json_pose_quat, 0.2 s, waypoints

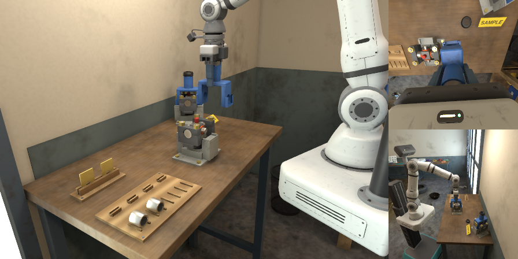R 459 193 232, 0 -1 -100, 43 -90 1, 48. Base. Camera -253 770 407, 77 -53 -36, -57 -82 -2
{"arm": {"position": [0.459, 0.193, 0.232], "rotation": [0.004, 0.976, 0.219, -0.003], "gripper": 0.048}, "base": [0.000, 0.000, 0.000]}

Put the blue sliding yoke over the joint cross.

{"arm": {"position": [0.437, 0.248, 0.236], "rotation": [0.000, 0.978, 0.206, -0.003], "gripper": 0.038}}
